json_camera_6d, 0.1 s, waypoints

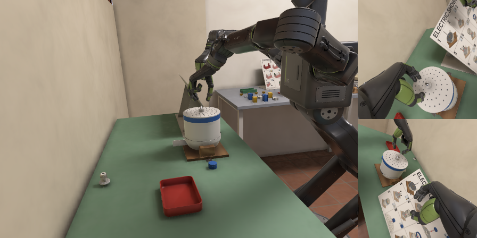R 141 -218 1241, 7 95 30, -74 25 -62, 32, tips 15 23 124, 23 70 125, 6 70 125, -10 40 66, -22 39 59. L 92 -86 967, 7 95 31, 88 9 -46, 36, tips 15 -21 124, 24 -72 126, 7 -72 125, -10 -40 66, -21 -39 60. Base. Camera 457, -7 -95 -31
{"right": {"position": [0.141, -0.218, 1.241], "rotation": [0.667, 0.179, -0.724, -0.742, 0.248, -0.623], "gripper": 0.032, "thumb": [0.015, 0.023, 0.124], "index": [0.023, 0.070, 0.125], "middle": [0.006, 0.070, 0.125], "ring": [-0.010, 0.040, 0.066], "little": [-0.022, 0.039, 0.059]}, "left": {"position": [0.092, -0.086, 0.967], "rotation": [0.464, -0.305, 0.832, 0.883, 0.089, -0.460], "gripper": 0.036, "thumb": [0.015, -0.021, 0.124], "index": [0.024, -0.072, 0.126], "middle": [0.007, -0.072, 0.125], "ring": [-0.010, -0.040, 0.066], "little": [-0.021, -0.039, 0.060]}, "base": [0.000, 0.000, 0.000]}

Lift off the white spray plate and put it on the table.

{"right": {"position": [0.141, -0.218, 1.240], "rotation": [0.667, 0.178, -0.724, -0.742, 0.247, -0.623], "gripper": 0.032, "thumb": [0.015, 0.023, 0.124], "index": [0.023, 0.070, 0.125], "middle": [0.006, 0.070, 0.125], "ring": [-0.010, 0.040, 0.066], "little": [-0.021, 0.039, 0.059]}, "left": {"position": [0.091, -0.074, 0.984], "rotation": [0.460, -0.306, 0.834, 0.885, 0.085, -0.457], "gripper": 0.036, "thumb": [0.014, -0.021, 0.124], "index": [0.024, -0.072, 0.126], "middle": [0.007, -0.072, 0.125], "ring": [-0.010, -0.041, 0.065], "little": [-0.021, -0.039, 0.060]}, "base": [0.000, 0.000, 0.000]}
